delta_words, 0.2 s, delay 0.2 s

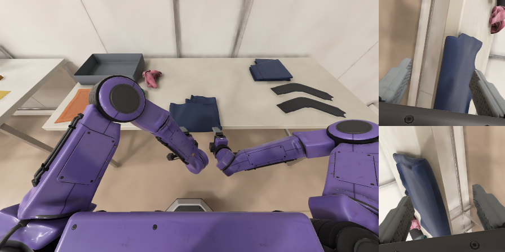R 133 580 342, -6 52 85, 0 85 -52, 85. L -38 579 344, -31 50 81, 0 -85 52, 85. Base. Head 0 54. Camera 1419, 0 81 58, 100 0 0

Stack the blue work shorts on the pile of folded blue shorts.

R right 6 down 11 tipaway 10 open 5 L right 8 down 13 tipaway 9 ccw 1 tipleft 1 open 5 B500500500 E500499
